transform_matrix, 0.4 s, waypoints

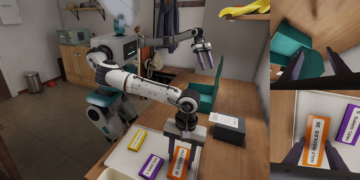R 561 -490 17, 0 0 -100, -100 4 0, 57. L 617 220 169, 41 -39 -83, 68 73 -1, 66. Base. Camera 582 -931 519, -37 82 -44, 92 40 -2
right matrix: -0.045 -0.999 0.000 0.561 -0.999 0.045 0.002 -0.490 -0.002 0.000 -1.000 0.017; gripper: 0.057
left matrix: -0.612 0.679 0.406 0.617 0.557 0.734 -0.388 0.220 -0.561 -0.011 -0.828 0.169; gripper: 0.066
base: 0.000 0.000 0.000

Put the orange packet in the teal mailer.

right matrix: -0.046 -0.999 0.002 0.559 -0.999 0.046 0.002 -0.478 -0.003 -0.002 -1.000 0.048; gripper: 0.055
